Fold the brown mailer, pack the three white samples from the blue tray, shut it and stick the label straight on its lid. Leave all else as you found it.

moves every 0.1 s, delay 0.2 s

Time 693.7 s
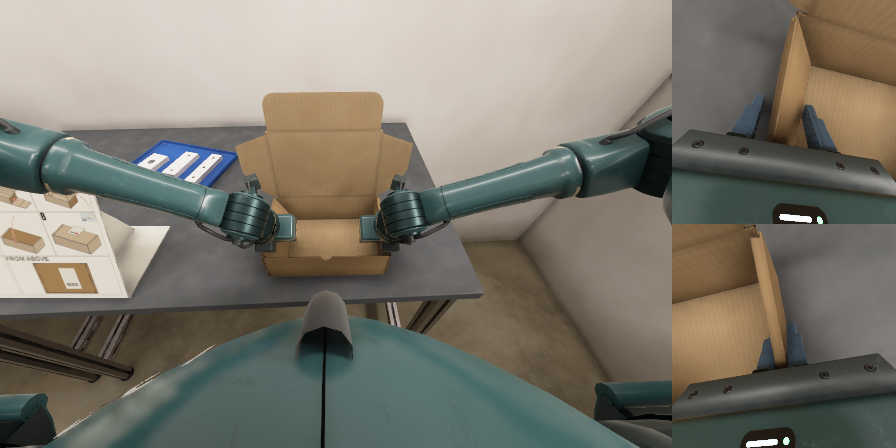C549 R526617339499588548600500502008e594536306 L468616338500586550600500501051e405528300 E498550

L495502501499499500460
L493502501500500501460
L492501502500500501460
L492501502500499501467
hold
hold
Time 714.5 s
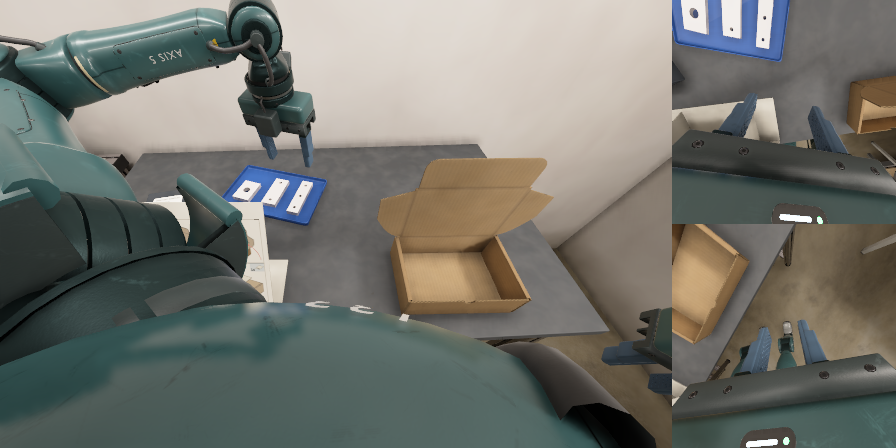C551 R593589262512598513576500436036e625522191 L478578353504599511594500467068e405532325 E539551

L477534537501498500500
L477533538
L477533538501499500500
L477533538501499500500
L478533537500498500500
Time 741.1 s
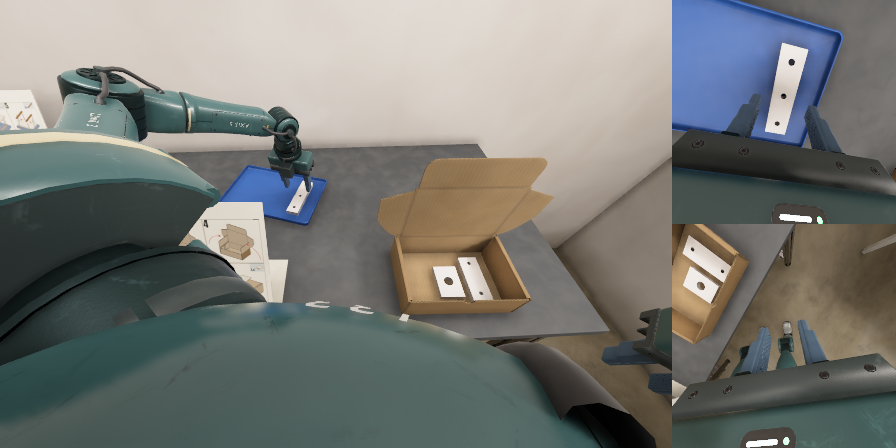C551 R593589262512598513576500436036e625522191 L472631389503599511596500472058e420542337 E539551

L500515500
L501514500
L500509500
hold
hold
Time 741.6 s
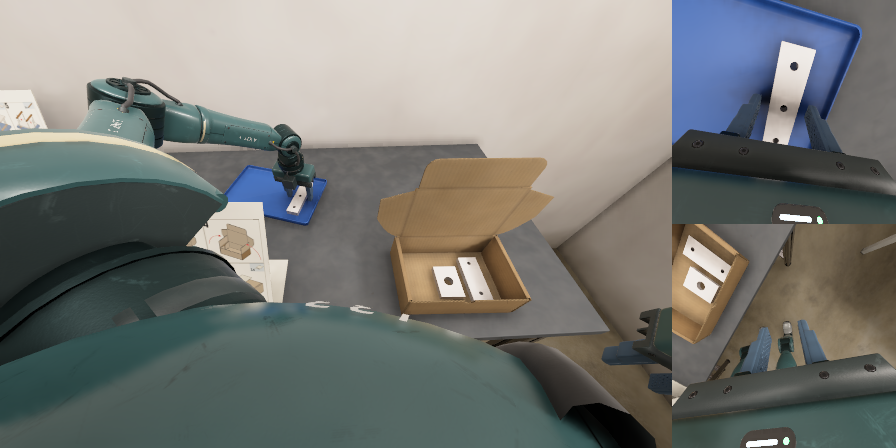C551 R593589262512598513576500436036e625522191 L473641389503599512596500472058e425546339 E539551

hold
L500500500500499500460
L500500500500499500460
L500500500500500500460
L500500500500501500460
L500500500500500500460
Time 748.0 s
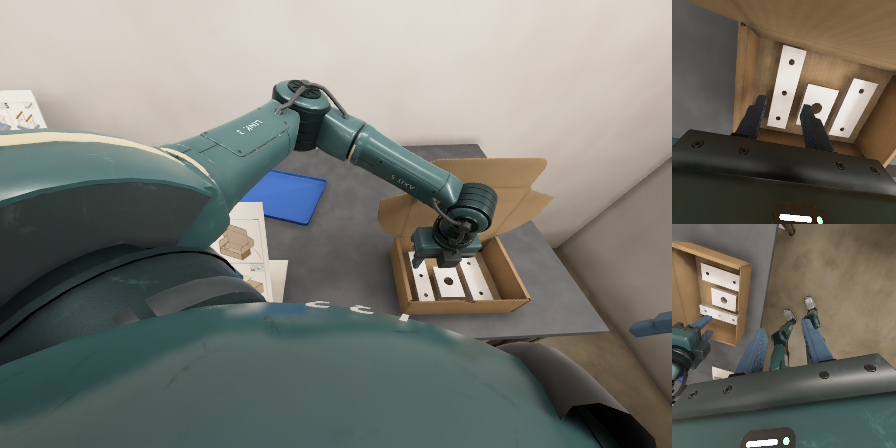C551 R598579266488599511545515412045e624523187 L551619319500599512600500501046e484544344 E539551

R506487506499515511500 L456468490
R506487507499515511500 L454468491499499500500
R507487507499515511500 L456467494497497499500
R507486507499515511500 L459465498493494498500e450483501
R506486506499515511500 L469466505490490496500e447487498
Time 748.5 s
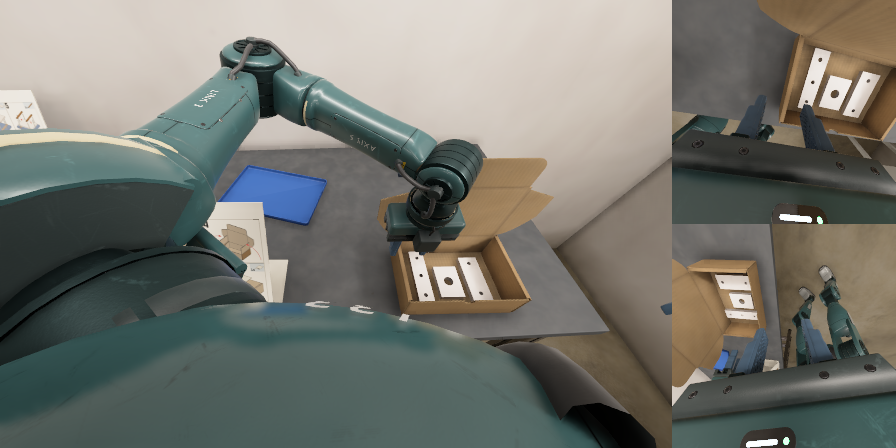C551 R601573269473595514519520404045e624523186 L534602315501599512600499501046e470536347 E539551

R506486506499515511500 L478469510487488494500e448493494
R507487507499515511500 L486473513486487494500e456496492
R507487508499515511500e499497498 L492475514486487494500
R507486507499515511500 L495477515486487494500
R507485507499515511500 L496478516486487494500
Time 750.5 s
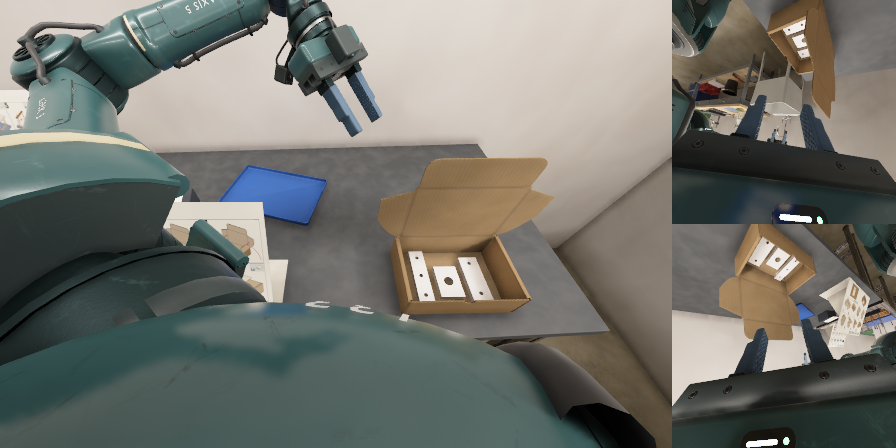C551 R612551280445571545437500422045e624523183 L514552341555571456563500578046e417533335 E539551

hold
B500498502
B500495506
B499491510
B499487514
B498483517
B498480521
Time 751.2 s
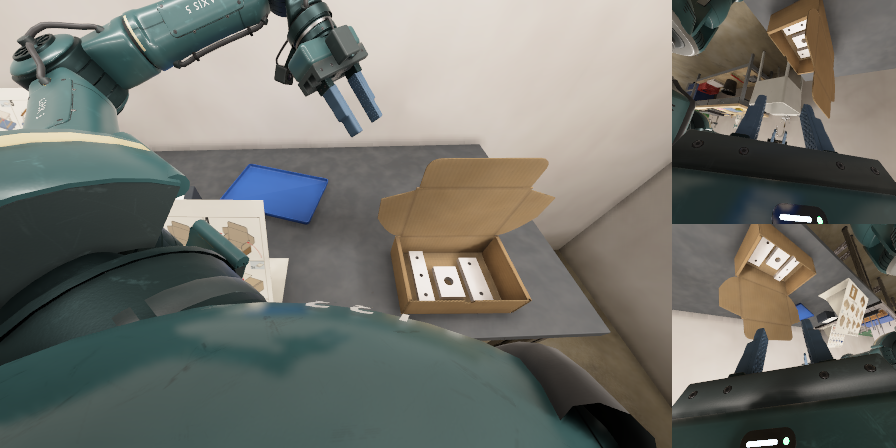C551 R612551280445571545437500422045e625523183 L514553341555571456563500578046e417533334 E539551

B498477525
B498474528
B498471531
B498468534
B498466537
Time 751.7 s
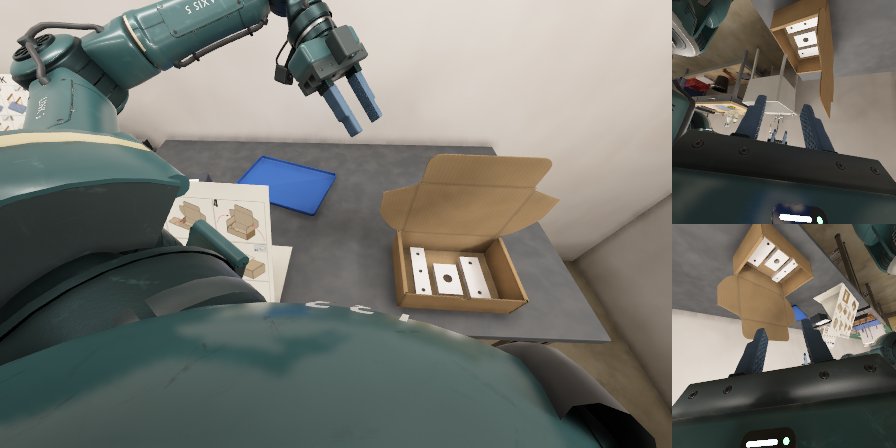C551 R612551280445571545437500422045e625523183 L514553341555571456563500578046e417533333 E539551

B498464538
B498463539
B497461542
B497461543
B497460543
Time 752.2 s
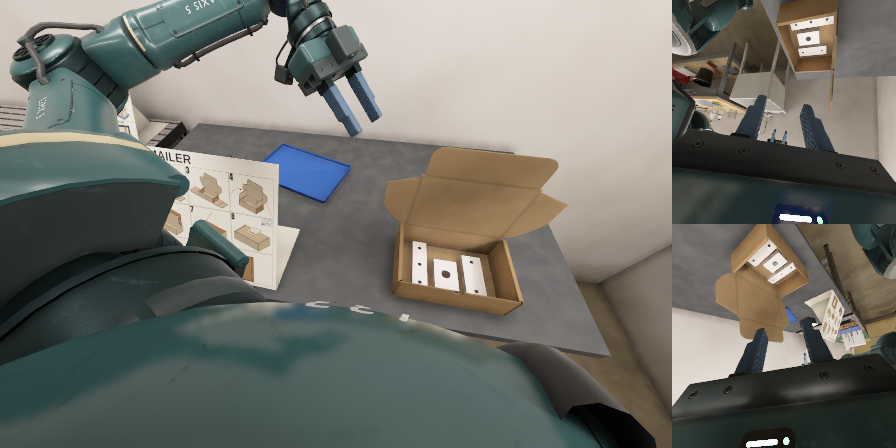C551 R612551280445571545437500422045e624523183 L514553341555571456563500578046e418533335 E539551

B498459544
B498460543
B498460543
B497461541
B497462540
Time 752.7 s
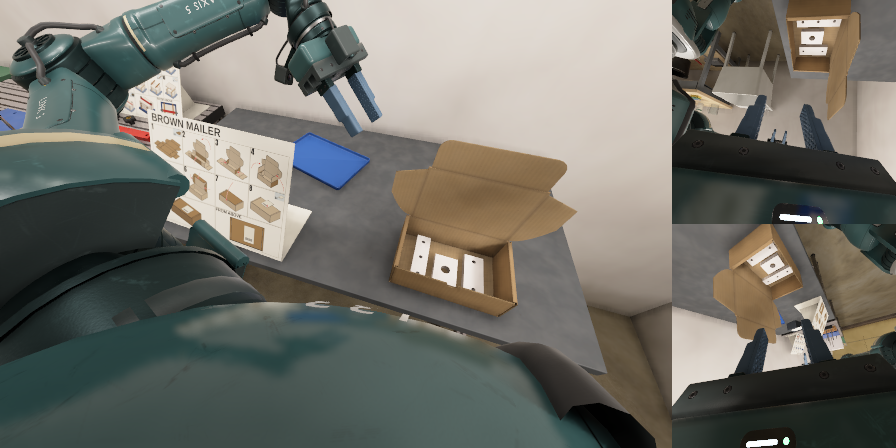C551 R612551280445571545437500422045e626523183 L514553341555571456563500578046e417533333 E539551

B498464539
B498466537
B498468534
B498470532
B498474529
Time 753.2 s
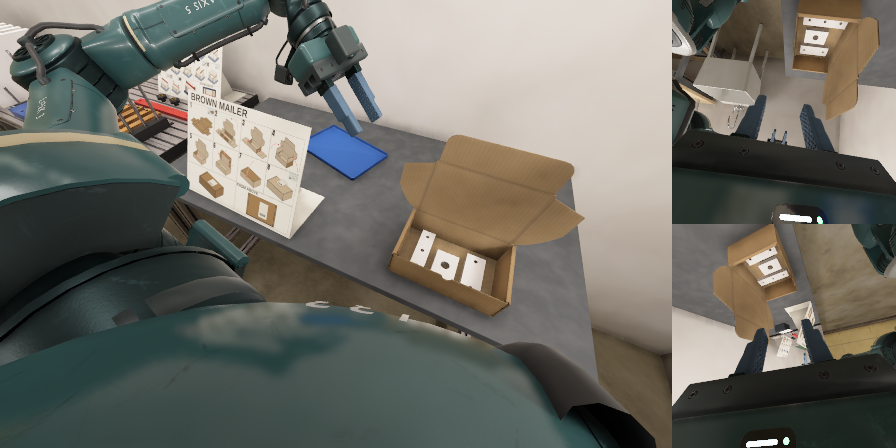C551 R612551280445571545437500422045e625523183 L514553341555571456563500578046e417533333 E539551

B498477526
B498480522
B499483518
B499486514
B499490510
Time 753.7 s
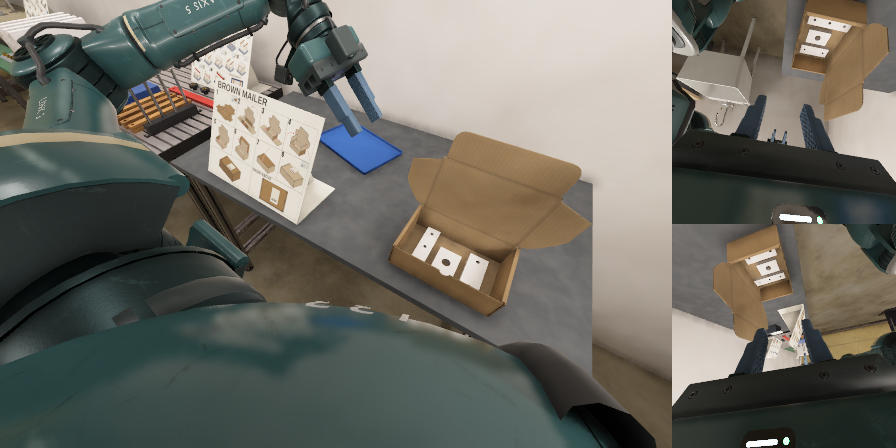C551 R612551280445571545437500422045e624523183 L514553341555571456563500578046e417533335 E539551

B499494506
hold
hold
hold
hold
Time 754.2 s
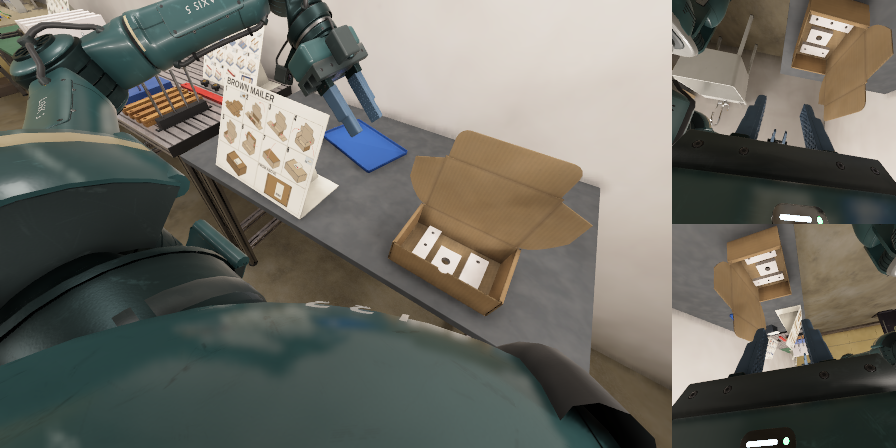C551 R612551280445571545437500422045e624523183 L514553341555571456563500578046e417533336 E539551

hold
R500502500 L500502500
R500507500e500507500 L500507500e500507500
R500514500e500514500 L500514500e500514500
R500520500e500520500 L500520500e500520500
R500524500e500522500 L500524500e499522500
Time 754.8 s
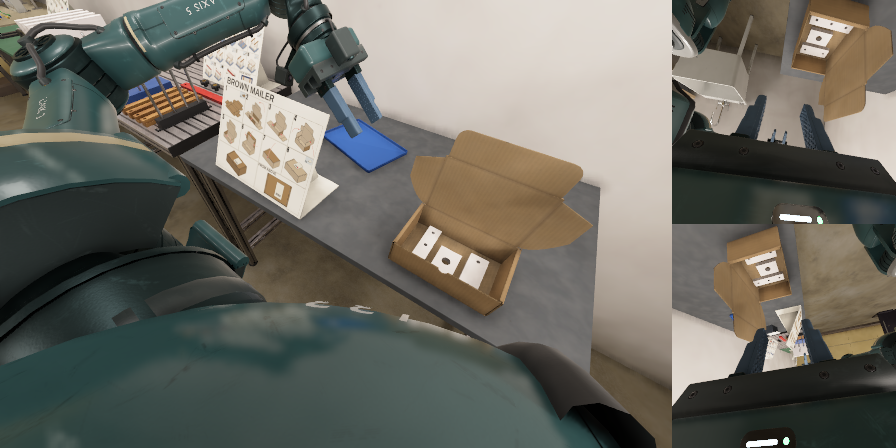C551 R612552280445571545437500422045e624524183 L514553341555571456563500578046e417533335 E539551

R500526500e500524500 L500526500e499523500
R500525500e500524500 L500525500e500523500
R500524500e500524500 L500524500e500524500
R500522500e500523500 L500523500e500523500
R500522500e500522500 L500522500e500523500
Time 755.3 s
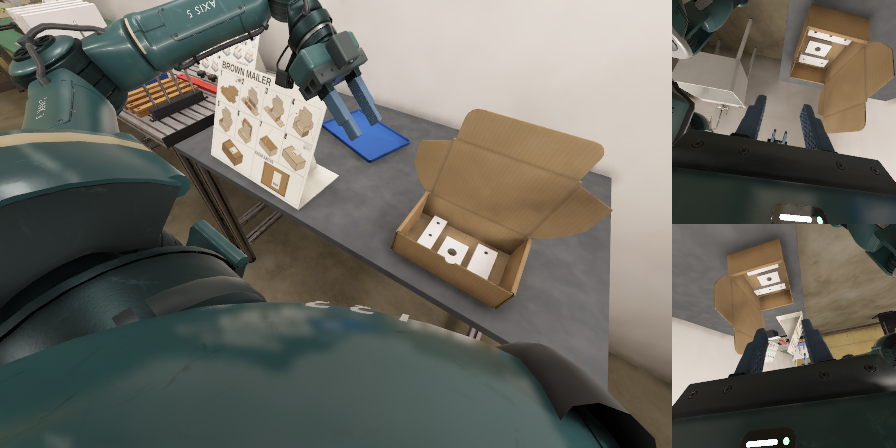C551 R612553280445571545437500422045e624525183 L514554341555571456563500578046e417534335 E539551

R500522500e500522500 L500522500e500522500
R500522500e500522500 L500522500e500522500
R500522500e500522500 L500521500e500522500
R500522500e500522500 L500522500e500522500
R500521500e500522500 L500522500e500522500
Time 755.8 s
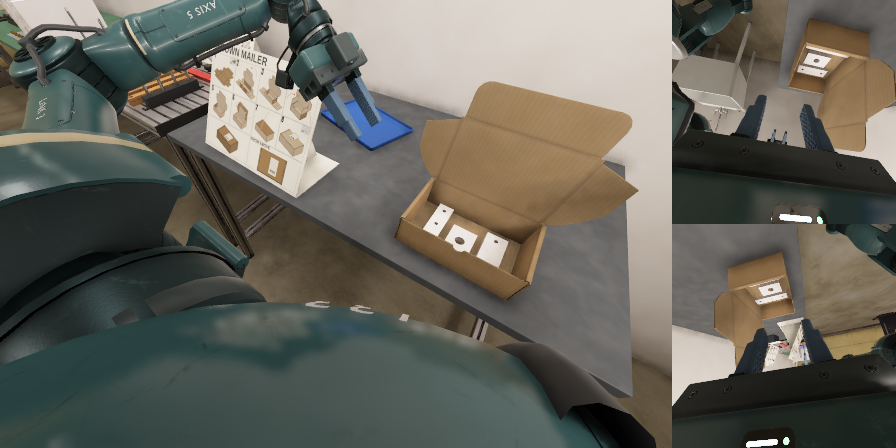C551 R612553280445571545437500422045e624524182 L514554341555571456563500578046e417533335 E539551

R500520500e500522500 L500521500e500522500
R500517500e500520500 L500517500e501521500
R500511500e500515501 L500511500e501516501
R500505500
hold
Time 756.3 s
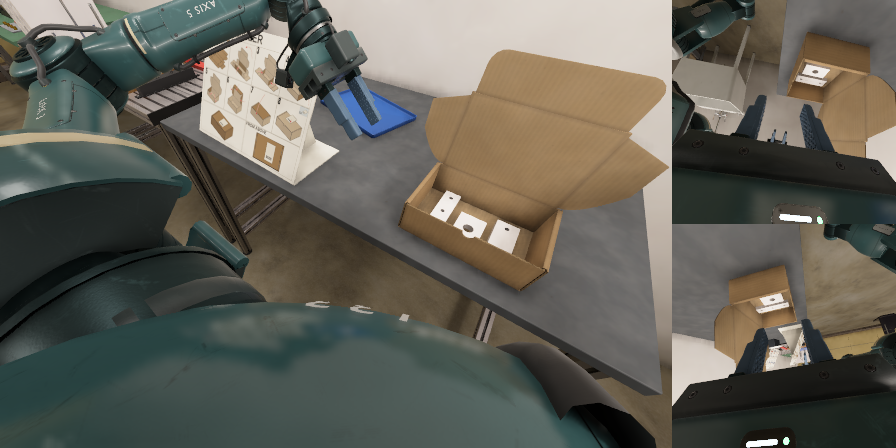C551 R612552280445571545437500422045e624524183 L514553341555571456563500578046e417534335 E539551

hold
hold
hold
E497499
E480492
E450479
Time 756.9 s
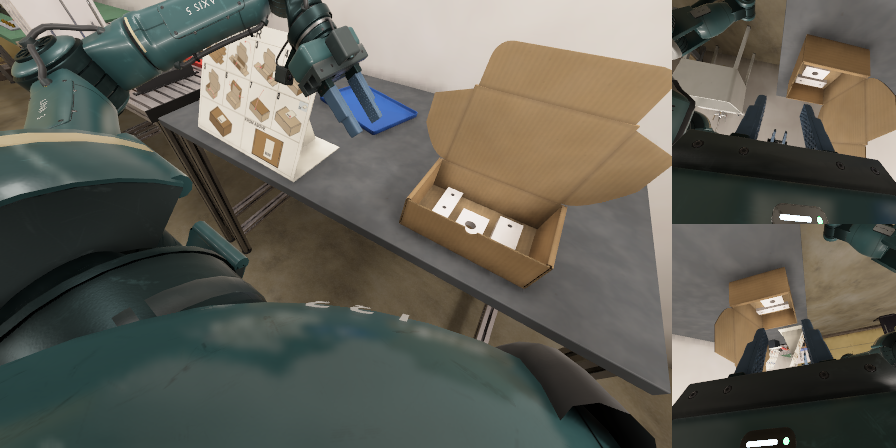C551 R612552280445571545437500422045e624524183 L514553341555571456563500578046e417533335 E539551

E415464
E384451
E368445
E367444
E383451
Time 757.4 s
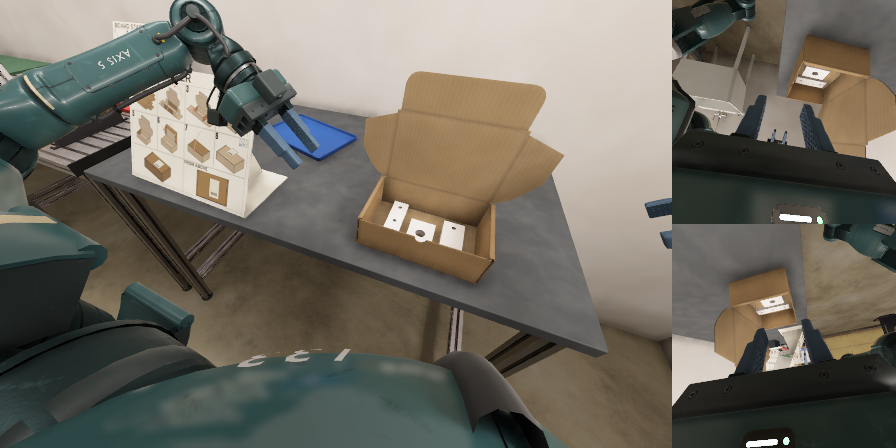C542 R587555313433571523468500405045e633527226 L475556337567571478532500595046e386536298 E518543

E413464
hold
hold
hold
hold
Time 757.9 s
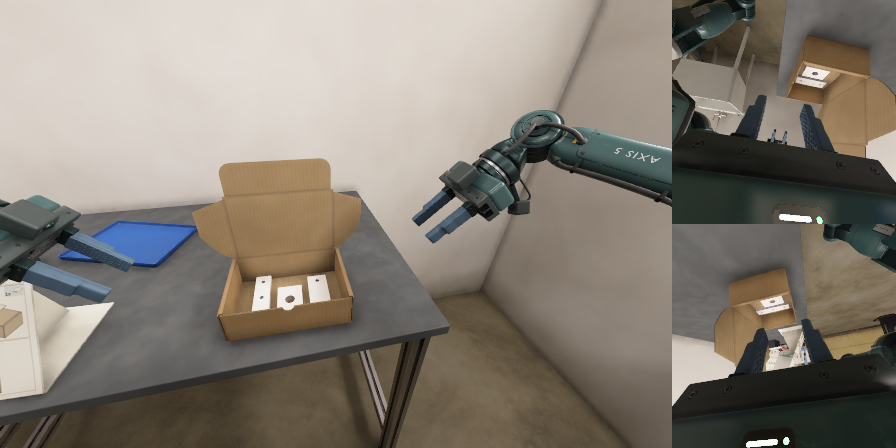C530 R535560343430571488518500402045e617532289 L425561308569571513482500598046e367541232 E489531

hold
hold
hold
R491500520 L494500521
R483500539500499500500 L489500542
R478502550 L486502553500499500500
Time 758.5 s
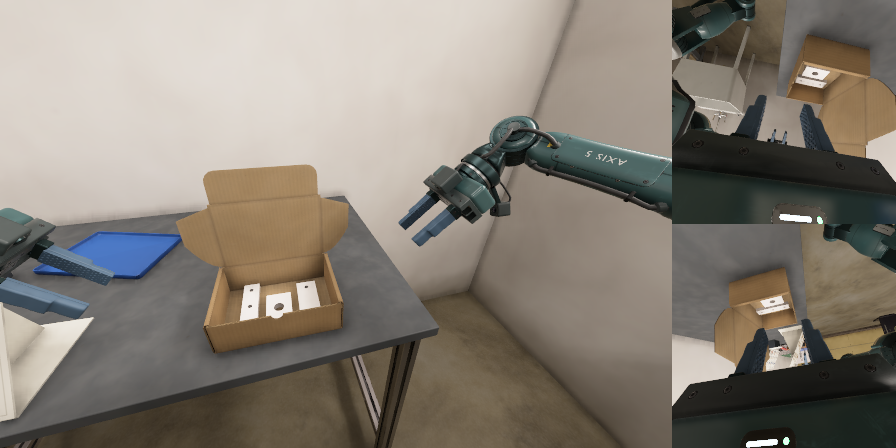C530 R532559346431571487519501402045e614531293 L423561310569571514480500598046e367541233 E489530

R479502550 L486502552
R479500548501499500500e450496534 L486499550e516494544
R478502546e445497531 L486500551500499500500e519492545
R475509536 L486500552
R473517523 L489502551
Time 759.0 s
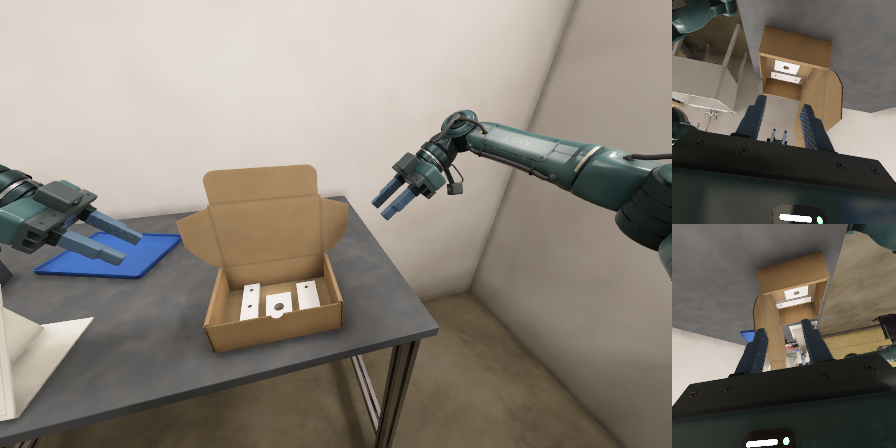C530 R522560369431571485522500402045e596530308 L417561334569571514480500598046e372540251 E489530

R474522509 L498509542
R475525500500500499500 L508517533
R476525495 L516523520
R478523495 L521524512
R486515497 L524525507
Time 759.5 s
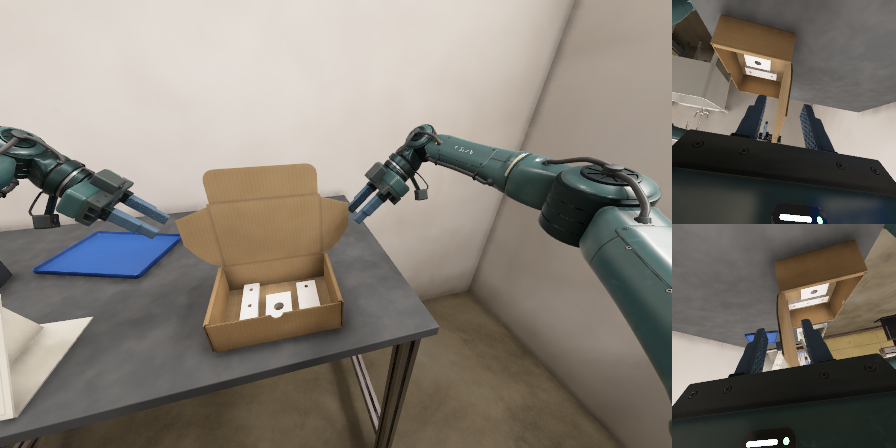C530 R509569376431571484522500402045e579533316 L416565355569571514479501598046e387538273 E489530

L523523505500499500500
L514515503
L505506501
hold
hold
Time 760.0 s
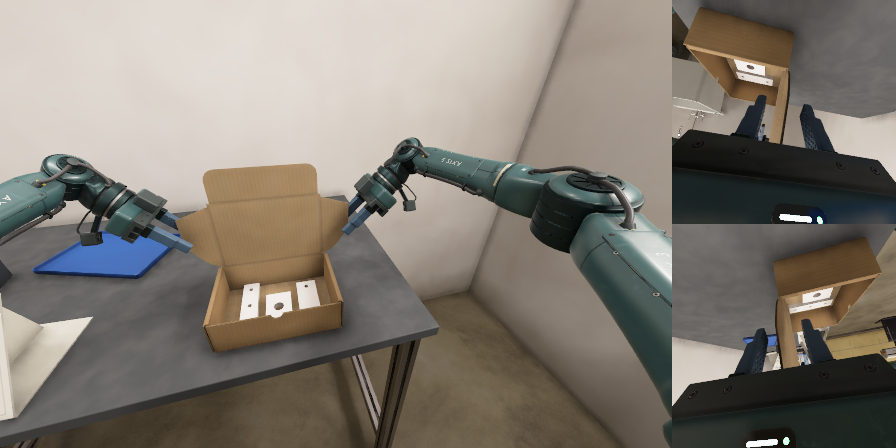C530 R504574375431571484522500402045e577536317 L426576358569571515478501598046e389544275 E489530

R500500500
hold
R500500500500500500460 L500499500500500500460
R500500500500500500460 L500500500500500500460
R500500500500500500460 L500500500500500500460
hold
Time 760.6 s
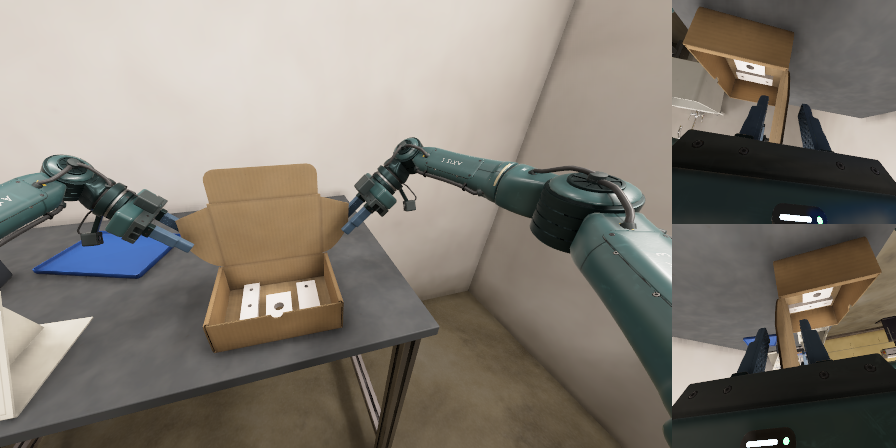C530 R504574375431571484522500402031e577536317 L426576358569571515478500598031e389544275 E489530

hold
hold
hold
hold
hold
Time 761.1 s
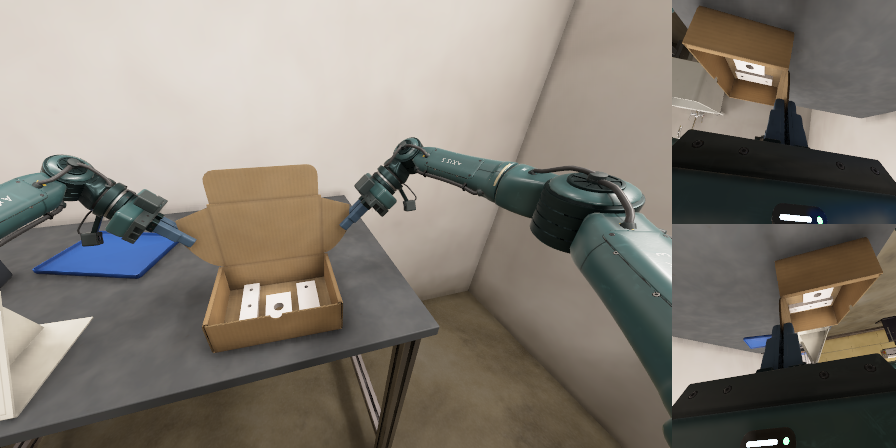C530 R504574375431571485522500402002e577536317 L426576358569571515478500598002e389544275 E489530

hold
R500500497500508500500 L501500498500492500500
R500500493500515501500 L502500495500484500500
R500500491500519501500 L504500491500481500500
R500500491500519501500 L504500492500481500500
R499500492500519500500 L504500493499481500500
R498500492500519500500e518484487 L505500494499481500500e487491478
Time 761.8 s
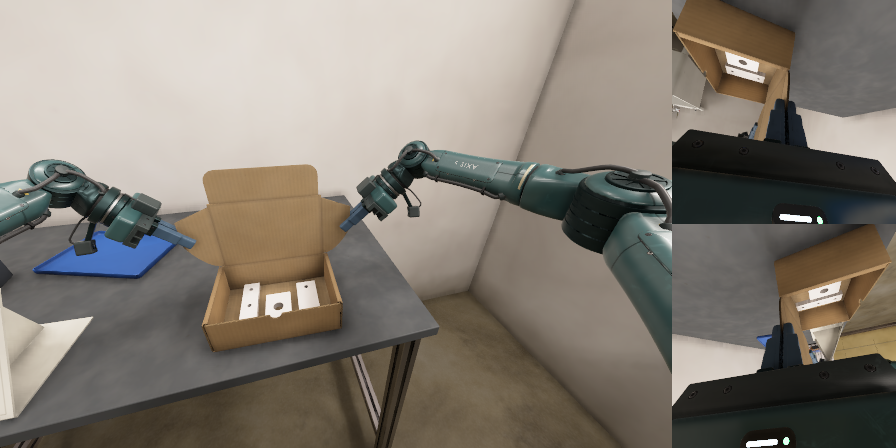C530 R504574373430571500501500400002e590533312 L426576356564571530458500591002e380544264 E489530

R498500492500519500500e513482489 L505500494499481500500
R498500492500519500500e509478489 L506500494499480500500
R497500493500519500500 L506500494499480500500
R496500493500519500500 L506501495499481500500
R496500494500519500500e494473493 L506501496499482500500
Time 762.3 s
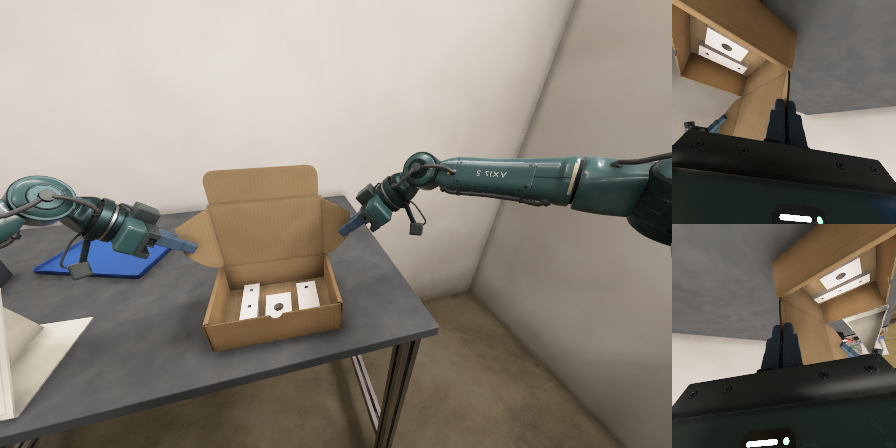C530 R504575369434571524466500406002e596523305 L429576353550570551429499570002e374540254 E489530

R496500494500519500500e491476495 L507501496498481500500
R495500494500519500500e488481498 L507501496498481500500
R495500495500519500500e489487500 L507501497498481500500
R494500495500519499500e491498504 L507501498498481500500
R494500496500519499500e489502507 L507502498498481500500
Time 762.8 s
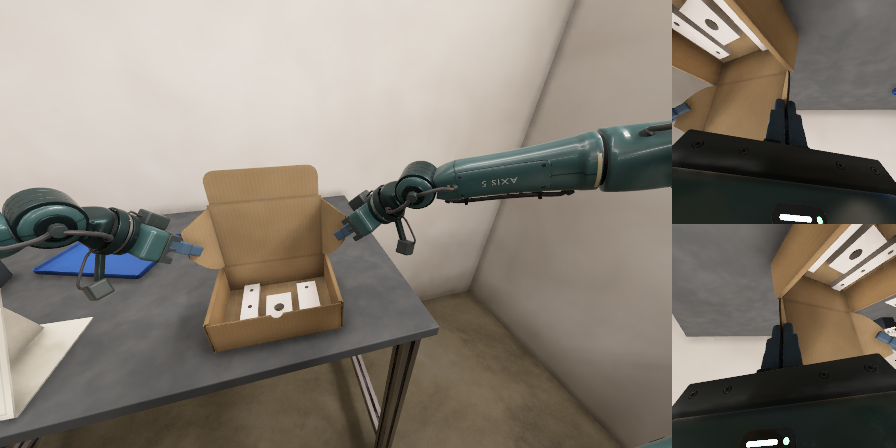C530 R501575365446571546435500424002e592511303 L432576350530570565409500542002e374535253 E489530

R494500497500519500500e486498507 L507502499499481500500
R493500498500519500500 L507502499499481500500
R493500498500519499500 L507502500498481500500
R493500498500519499500 L507502500498481500500
R494500498501519499500 L507503500499481500500
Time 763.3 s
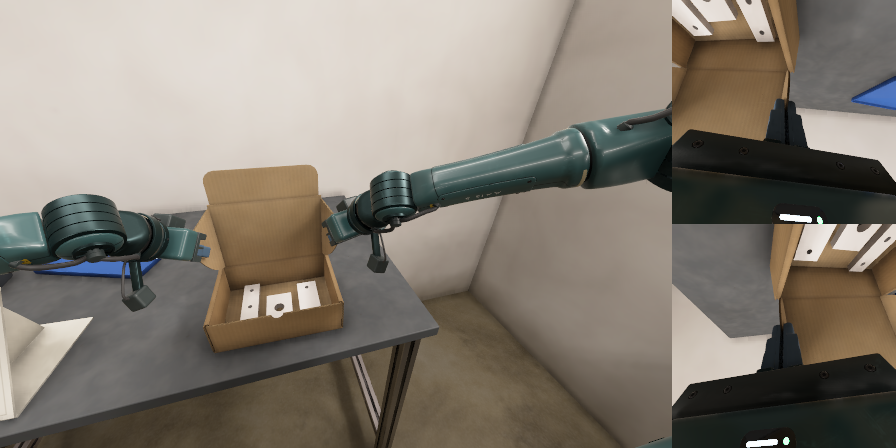C530 R498575362464571561413499450002e584510307 L436576349506570571400500508002e378532261 E489530

R494500498502519500500e470493506 L507504500500481500500
R496502496506516501500 L506506498504484501500
R498505494510512502500 L505508495508488502500
R500508491514507503500 L503511492513493503500
R502509490517503503500 L501512491516497503500
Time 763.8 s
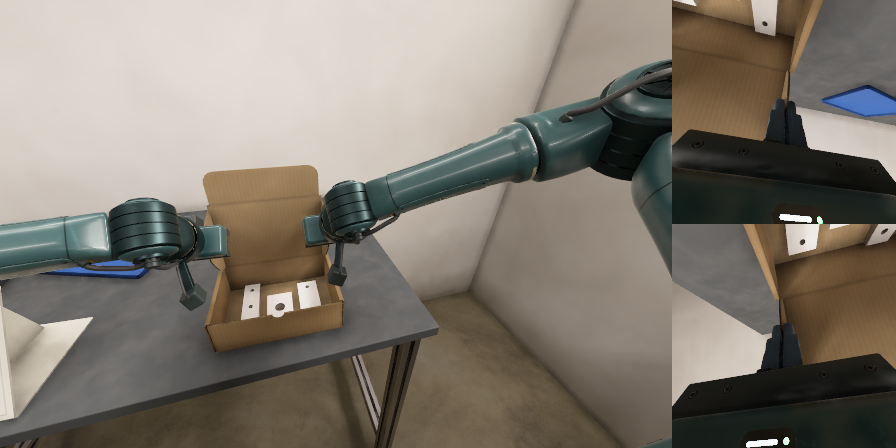C530 R495575360484566573402499480002e572509310 L440576349483565574403500477002e386532271 E489530

R502510490518501503500e487511508 L500514490517499504500
R502510491517500502500 L501514491516499504500e503510505
R501509493513500502500 L505513493512499503500e516477514
R501507496509500501500 L503511495507499502500e532444519
R500505497506500500500 L501510496504500502500e548432520
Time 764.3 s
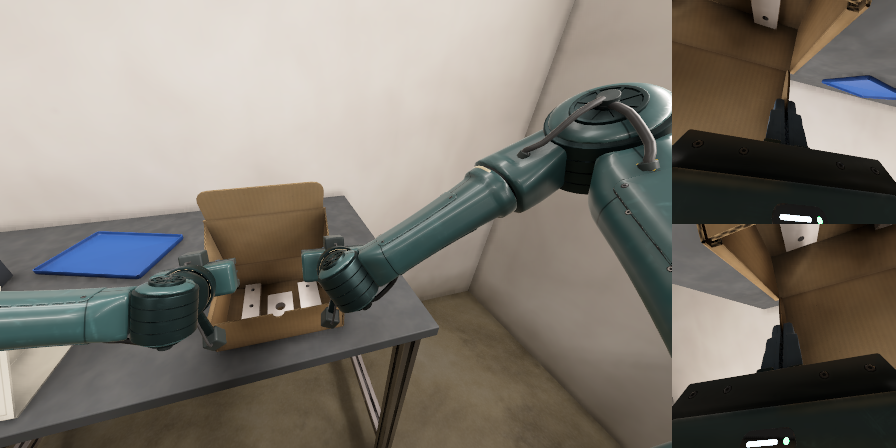C530 R496580356483541590402498483002e567514314 L442581344477541589403502474002e386538272 E489530

R500504498506500500500 L498510496504500502500e553441517
R500504498506500500500 L498509497504500502500e551459515
R500503498504500500500 L498507498502499502500e536478510
Le516492505
hold
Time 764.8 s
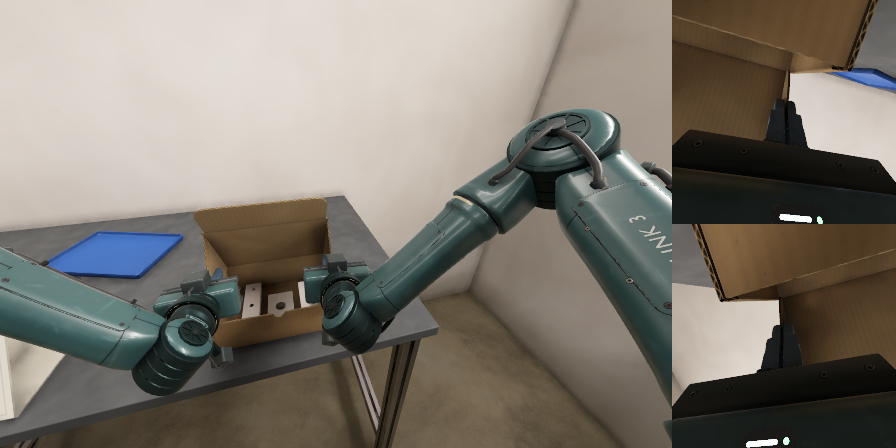C530 R496583354482526595402497482002e562520316 L442583342476525594403503475002e410510282 E489530

hold
R500501500 L498504500498499501540
L498504500498499501540
L498501501499499500540
L499499501500499500540
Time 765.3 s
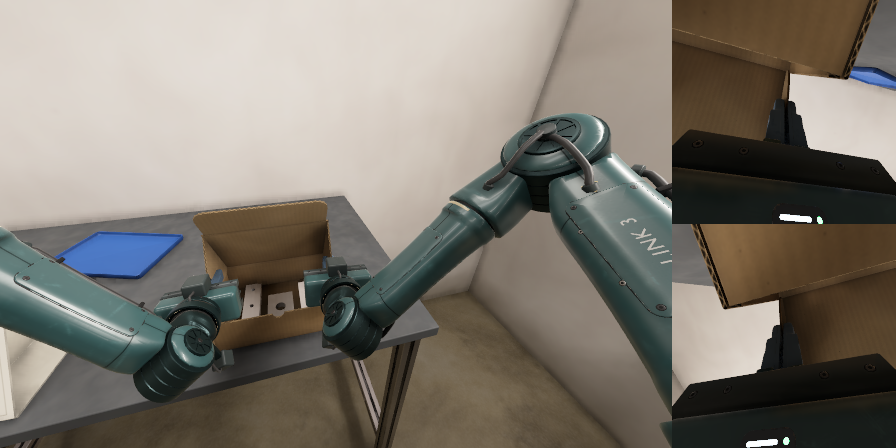C530 R496583353482526595402497483002e562520316 L442585342476526594403503474011e411510282 E489530

L499499501500500500540
L500500500500500500537
hold
L500500500
hold
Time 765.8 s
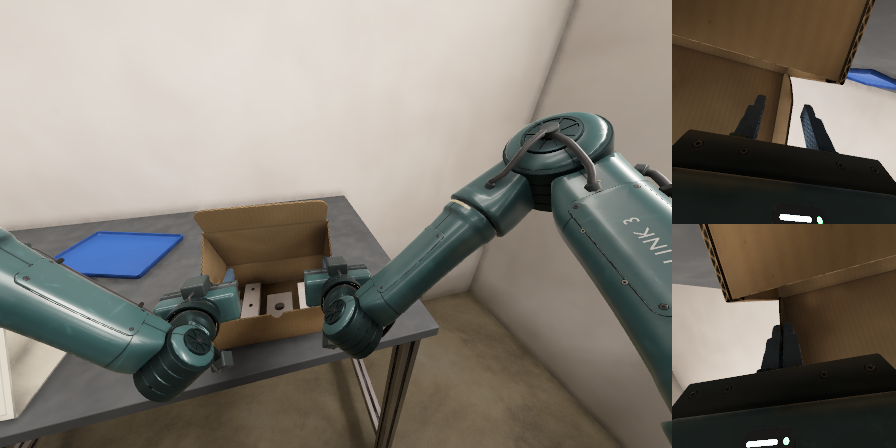C530 R496583353483527595402497483002e562520316 L442584342475526593404503474052e411510282 E489530

hold
L500500499
L502498490
L505494478e494501497
L503489474497503502500e488493488
